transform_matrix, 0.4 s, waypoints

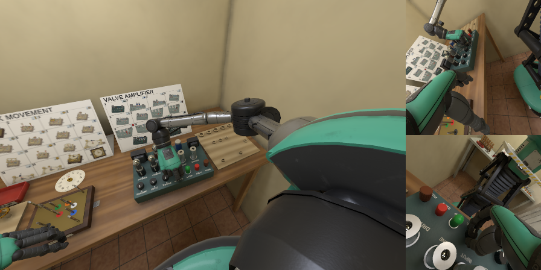R 390 -156 75, -2 -1 -100, -99 14 2, 17, tips 15 31 124, 24 62 125, 6 63 125, -10 43 56, -22 42 51. L 316 243 163, 0 0 -100, -26 97 0, 96, tips 15 12 123, 21 -106 124, 4 -106 125, -13 -107 122, -28 -104 102. Base. Head -37 42. Camera 74 -50 589, 58 -45 -68, -60 -80 1
right matrix: -0.143 -0.990 -0.019 0.390 -0.990 0.143 -0.008 -0.156 0.010 0.018 -1.000 0.075; gripper: 0.017; thumb: 0.015 0.031 0.124; index: 0.024 0.062 0.125; middle: 0.006 0.063 0.125; ring: -0.010 0.043 0.056; little: -0.022 0.042 0.051
left matrix: -0.966 -0.258 -0.001 0.316 -0.258 0.966 -0.002 0.243 0.002 -0.002 -1.000 0.163; gripper: 0.096; thumb: 0.015 0.012 0.123; index: 0.021 -0.106 0.124; middle: 0.004 -0.106 0.125; ring: -0.013 -0.107 0.122; little: -0.028 -0.104 0.102
base: 0.000 0.000 0.000
head: -0.645 0.733

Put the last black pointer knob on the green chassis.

right matrix: -0.142 -0.990 -0.018 0.390 -0.990 0.142 -0.008 -0.157 0.011 0.017 -1.000 0.073; gripper: 0.021; thumb: 0.015 0.029 0.124; index: 0.024 0.064 0.125; middle: 0.006 0.066 0.125; little: -0.021 0.041 0.051
left matrix: -0.966 -0.258 -0.001 0.316 -0.258 0.966 -0.002 0.243 0.001 -0.001 -1.000 0.163
